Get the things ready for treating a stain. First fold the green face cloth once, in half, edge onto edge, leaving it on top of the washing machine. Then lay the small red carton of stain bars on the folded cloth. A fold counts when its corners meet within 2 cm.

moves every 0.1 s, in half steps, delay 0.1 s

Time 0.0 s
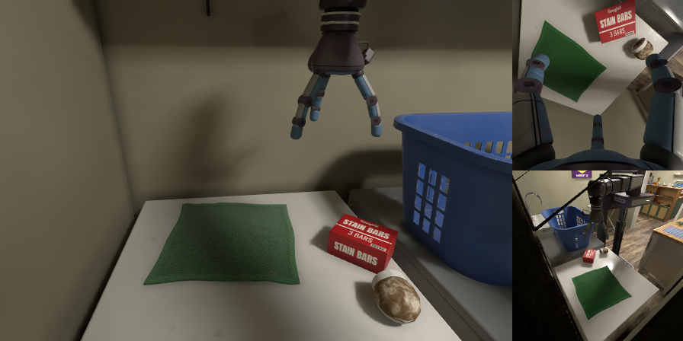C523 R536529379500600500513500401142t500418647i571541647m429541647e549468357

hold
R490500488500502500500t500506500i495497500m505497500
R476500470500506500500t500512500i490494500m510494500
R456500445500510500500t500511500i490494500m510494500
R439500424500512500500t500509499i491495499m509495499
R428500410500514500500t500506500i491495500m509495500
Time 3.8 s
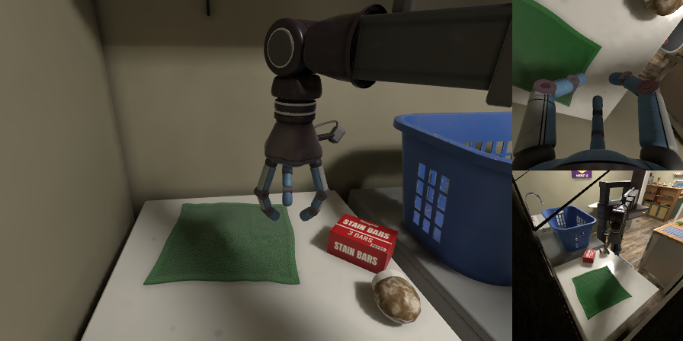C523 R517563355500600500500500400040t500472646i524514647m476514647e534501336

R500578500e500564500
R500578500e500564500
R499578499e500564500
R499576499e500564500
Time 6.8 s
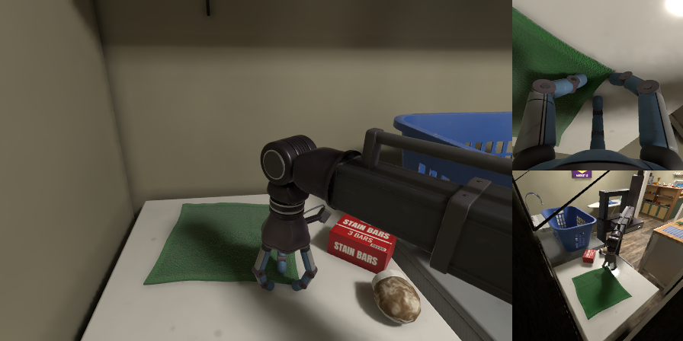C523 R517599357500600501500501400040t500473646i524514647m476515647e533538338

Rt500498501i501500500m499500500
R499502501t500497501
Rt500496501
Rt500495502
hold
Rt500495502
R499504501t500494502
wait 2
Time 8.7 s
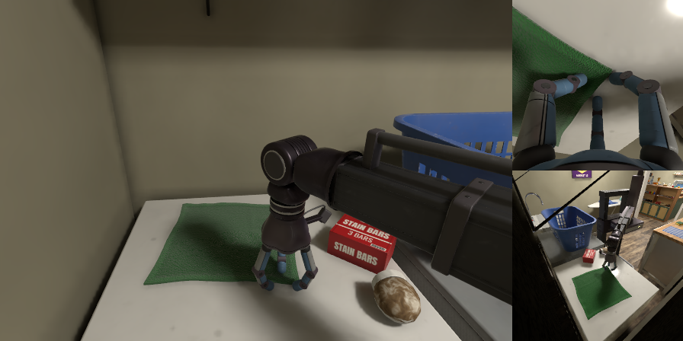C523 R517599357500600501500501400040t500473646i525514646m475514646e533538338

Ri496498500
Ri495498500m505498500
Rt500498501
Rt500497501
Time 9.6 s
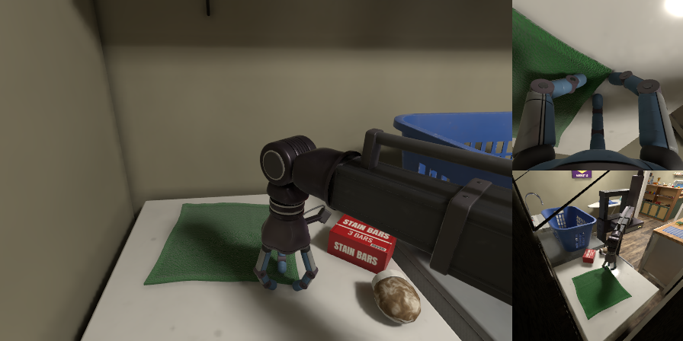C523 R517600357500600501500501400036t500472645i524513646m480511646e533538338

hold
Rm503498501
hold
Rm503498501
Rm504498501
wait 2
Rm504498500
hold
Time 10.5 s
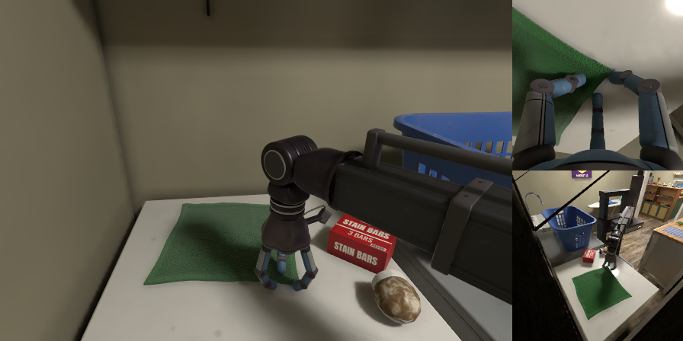C523 R517600357500600500499500400035t500472645i525513646m483510646e533538338

Rm504498500
Rm503498501
Rm503498501
Rm503498501
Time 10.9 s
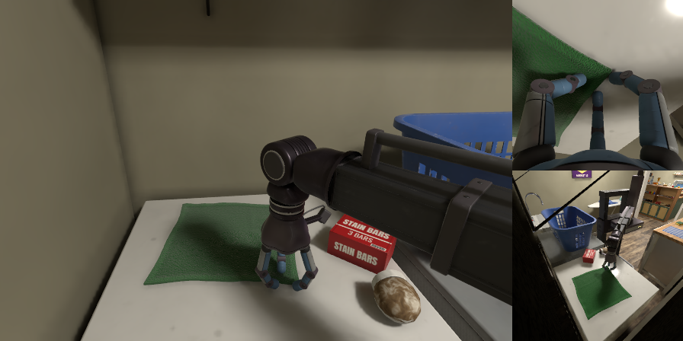C523 R516600357500600501500501400033t500472645i525513646m485509646e533538338

hold
Rm503498501
Rm503498501
Rm503498501
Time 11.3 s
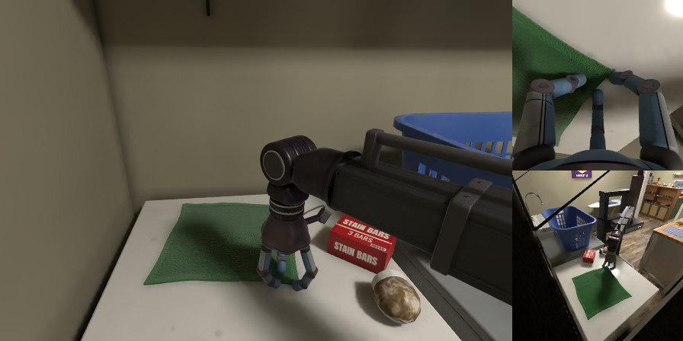C523 R517600357500600501500501400029t500472645i525513646m491506646e533538338

Ri501502501m503498501
Rm503498501
Rm503498501
Rm503498501
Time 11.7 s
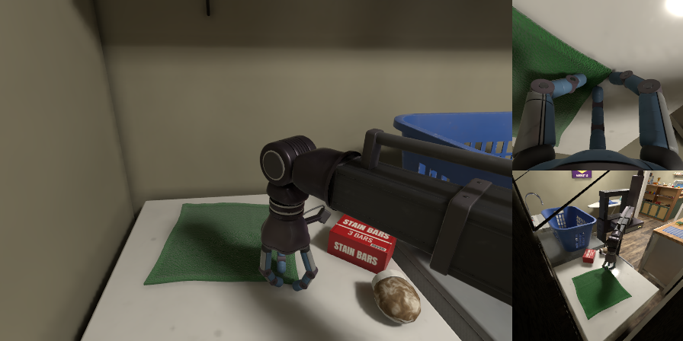C523 R517600357500600501500501400026t500472645i525513646m495503646e533538338

Rm503498501
Rm503498501
hold
Rt500510497i484492494m514492489
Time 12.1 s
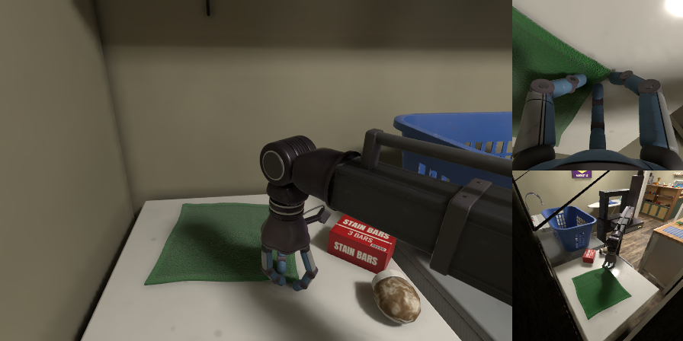C523 R517600357501600501500501400021t500473645i525514646m500500646e532538338

Rt500523491i469483483m526485475
Rt500530485i463479473m530482464
Ri474485480m521488477
Rt500516491i482487486m506497497
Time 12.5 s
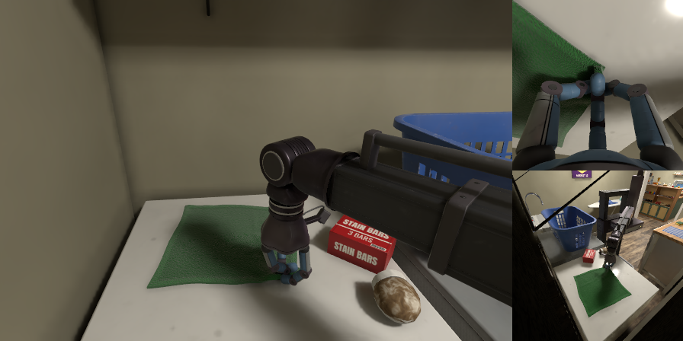C523 R517600357500600500500500400018t500491638i498507635m530483615e533539338

Rt500515492i486485489m496502511
Rt500516491i486484488m495503510
Rt500521489i485483486m499500502
Ri490484490m503498496
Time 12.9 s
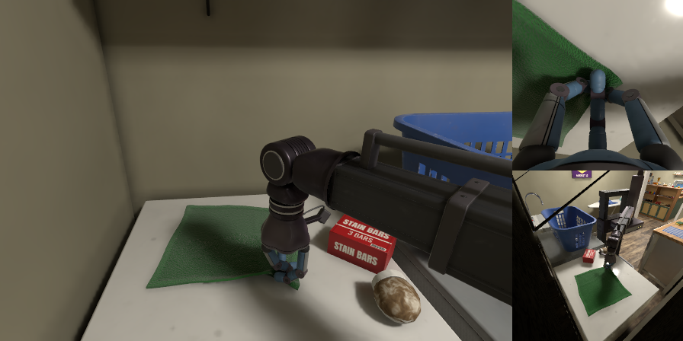C523 R516600357500600500500500400017t500496639i486502628m526485625e533538338

Ri497488496m503498495
Rt500518490i496488498m501500498
R500494500m499502502
R500480500t500516489i498490498e501480499
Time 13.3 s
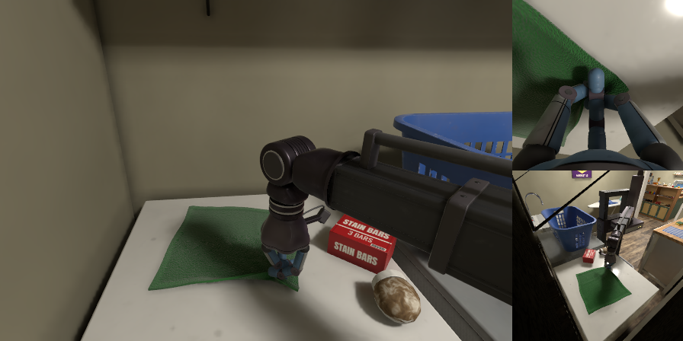C523 R516600357500600500500500400027t500508636i479496626m529481619e533538338

R500462500t500511492i498491496e501462499
R500444500t500511492i497490495e501448499
R500432500e501440499
R500504500t500512491i497490494e500474500
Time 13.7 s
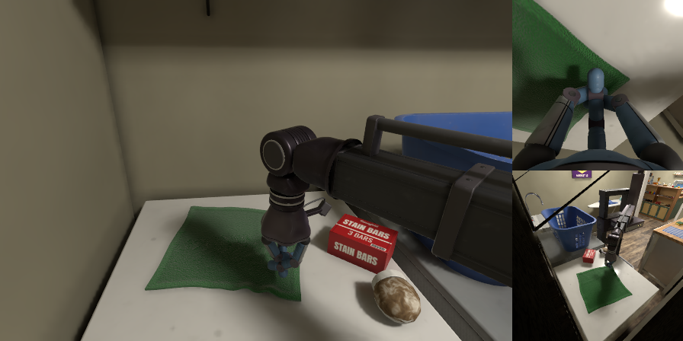C523 R516593357500600500500500400027t500508637i478496628m529481619e533532338

Rt500484509i527507518m469520527e500512500
Rm468521527e500540500
Ri525506516
hold
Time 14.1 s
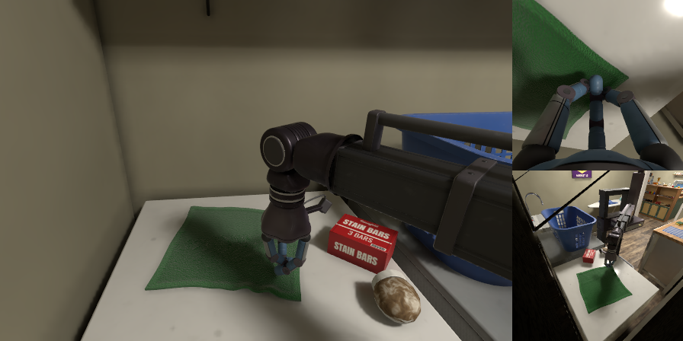C523 R516596357500600500500500400003t500492647i500506645m512493636e533534338

hold
Ri502497500
Rt500507496i492492494m493503505
Rt500517490i481485484m503496496
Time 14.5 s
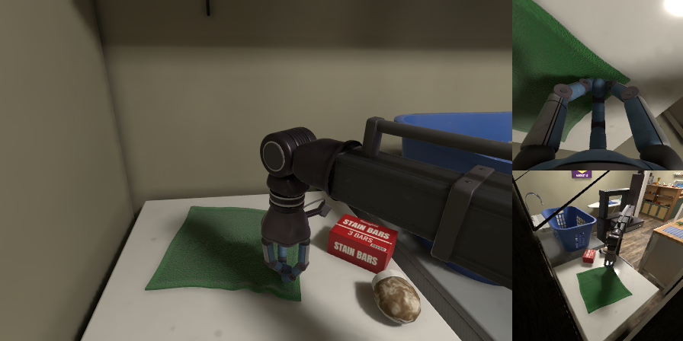C523 R516596357500600500500500400002t500492646i504506646m511495637e533535338

Rt500514492i484487487m501498499
R500500494t500503496i496494494m489504505
R500500489500502500500t500487500i514504501m472514511
R499500483500504500500t500479501i522509502m467517511
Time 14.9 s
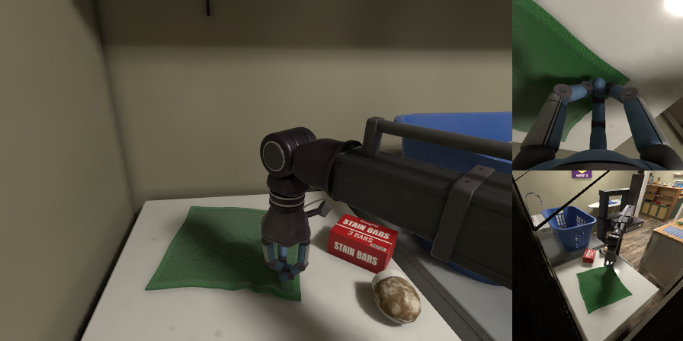C523 R516596357500600500499500400003t500490645i503507644m510496634e533535338

R499500480t500482502i520508503m467517512
R499500477500504500500i513504501m480512505
R501500476500506500500
R499500475i503500500
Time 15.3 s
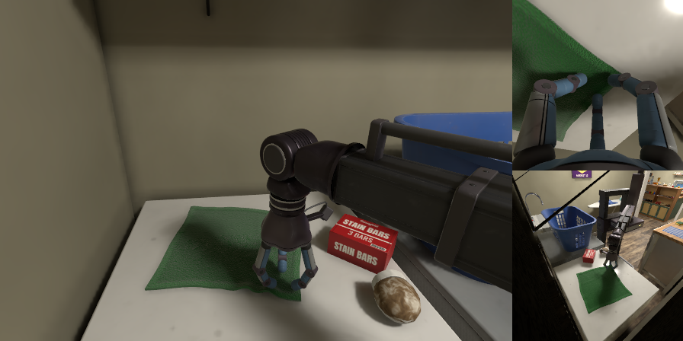C523 R516596353500600500497500400039t500472647i523514646m477514646e533535335

R499500475500506500500
R499500475500506500500
R501500476
R499500477500504500500
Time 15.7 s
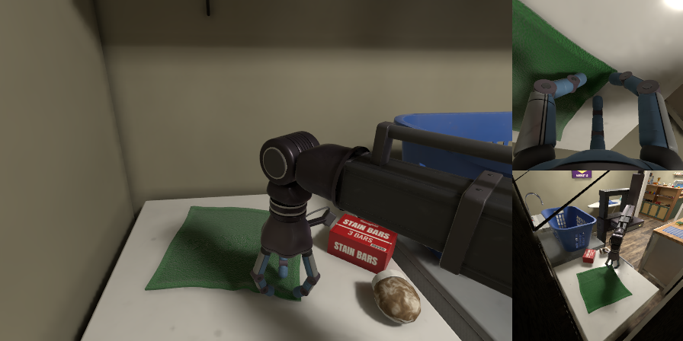C523 R516596350500600500494500400040t500472647i524514646m476514646e533535331

R499500480500504500500
R499500483
R501500487
R500500492500502500500
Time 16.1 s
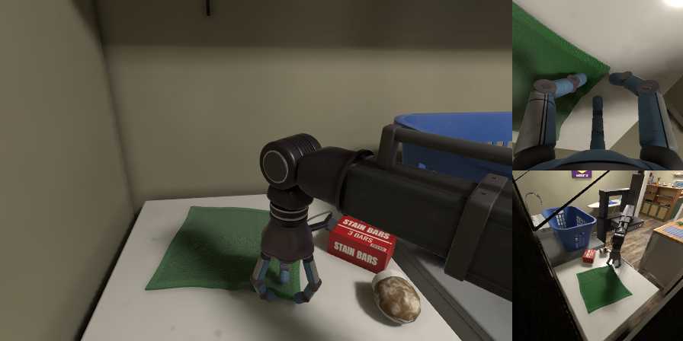C523 R516596347500600500492500400040t500472647i524514646m476514646e533535329

hold
hold
hold
R502500504500508500500
R503500506500516500500
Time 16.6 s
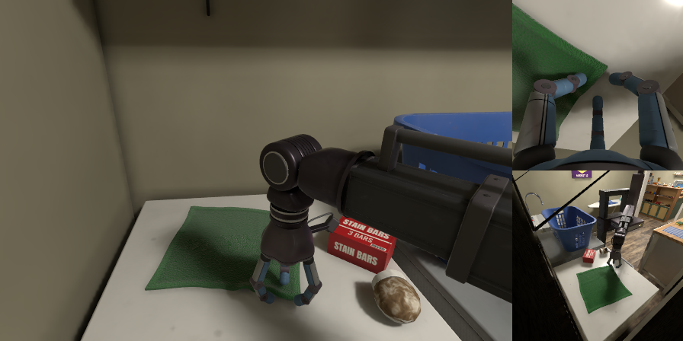C523 R516596346500600500492500400040t500472647i524514646m476514646e533535328

R503500508500524500500
R503500508500526500500
R502500507500520500500
R502500504
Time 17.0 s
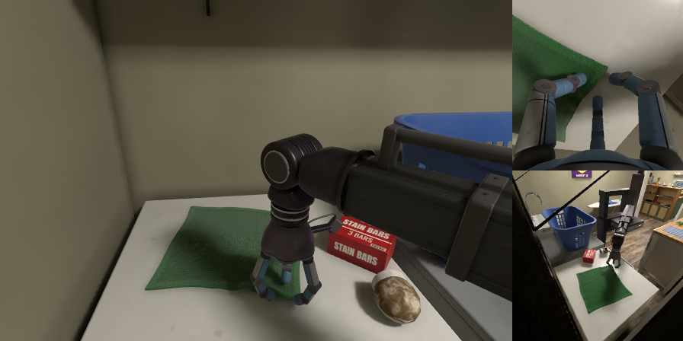C523 R517596348500600500480500402040t500472647i524514646m476514646e534535329

hold
hold
hold
R500504500
R500512500e500512500
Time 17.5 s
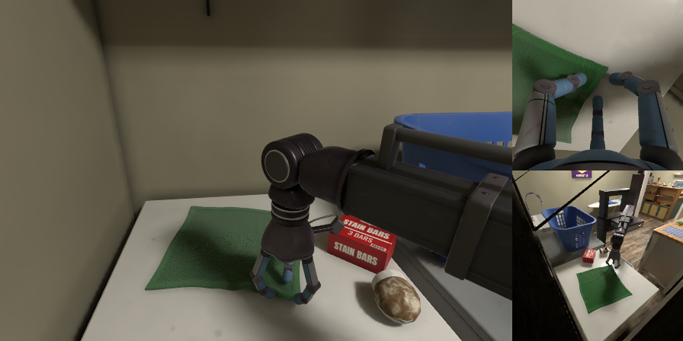C523 R517596348500600500477500403040t500472647i524514646m476514646e534535330

R500522500e500522500
R500524500e500524500
hold
hold
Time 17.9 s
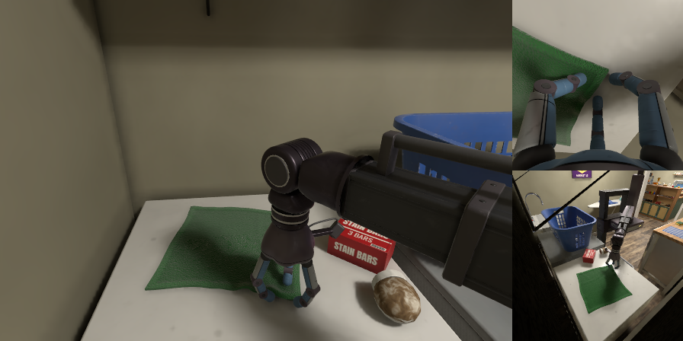C523 R517599348500600501477501403039t500473646i524514646m476514646e534538330

hold
Rt500498501
hold
hold
Rt500502501i497498500m503498500
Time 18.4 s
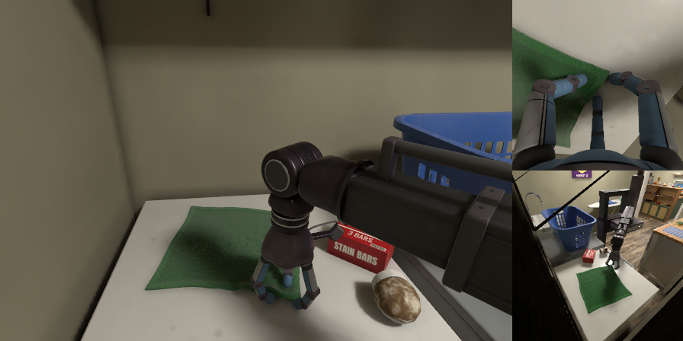C523 R517599348500600501477501403039t500473646i524514646m476514646e534538329

hold
Rt500498501
Ri497498501m503498501
Ri497498501m503498501
Ri496498500m504499500
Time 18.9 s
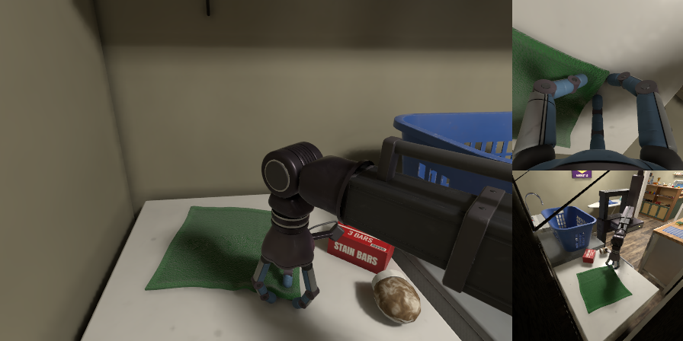C523 R517599348500600501477501403035t500473646i522512646m478512646e534538329

Ri495499500m505499500
Rt500498501i495499500m505499500
Ri496498500m504498500
Ri496498500m504498500
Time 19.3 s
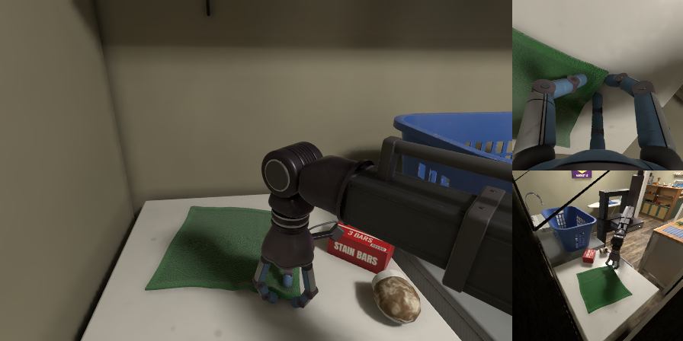C523 R517599348500600501477501403030t500473645i518510646m482510646e534538329

Ri496498500m504498500
hold
Ri496498500m503498500
Rm503498500
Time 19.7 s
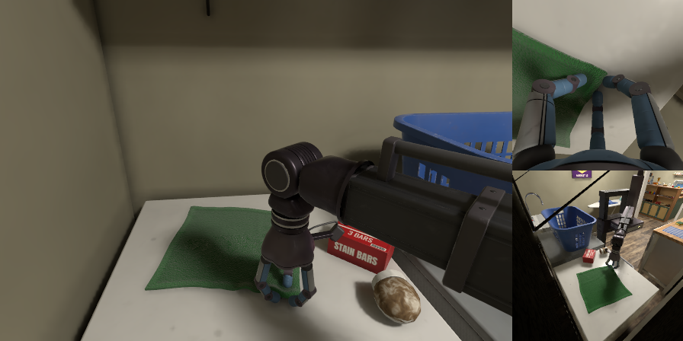C523 R517600348500600501477501403025t500473645i514508646m485509646e534538329

Ri497498500m503498500
Ri497498500m503498500
Ri497498500m503498500
Ri497498501m503498501
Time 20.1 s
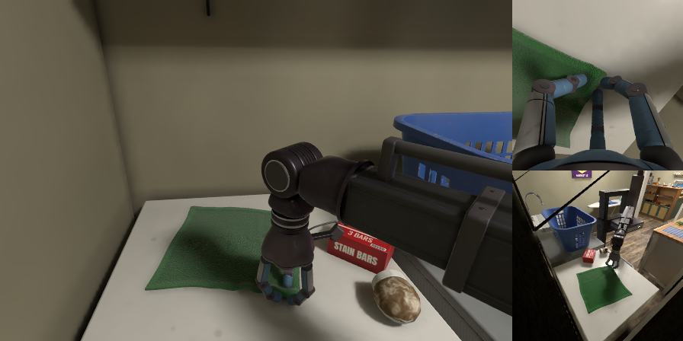C523 R517600348500600501477501403019t500473645i511506646m489507646e534538329

Ri497498501m503498501
Ri496498500m504498500
Ri496498500m504498500
Ri496498500m504498500
